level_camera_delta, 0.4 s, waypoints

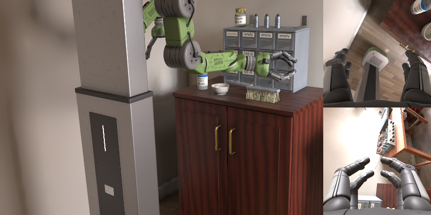R 486 344 1599, 99 16 -1, -15 92 -37, 23, tips 18 -23 145, 18 16 145, -18 16 145, -18 -16 145. L -13 338 2004, 1 100 0, 99 -1 -14, 126, tips 18 74 147, 18 -74 147, -18 -74 147, -18 74 147. Camera 1349, -2 29 96, 100 5 0

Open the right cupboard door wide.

R454488612481444479506t500501500i500507502m500507502r500493502 L479503502501496501500
